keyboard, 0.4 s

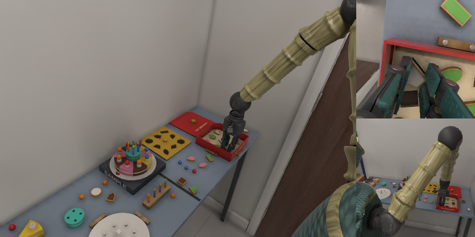R 299 668 857, 0 100 0, -73 0 69, 22. Base. Camera 714, 5 53 84, 100 -10 0

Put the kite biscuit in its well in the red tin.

> f13 x21
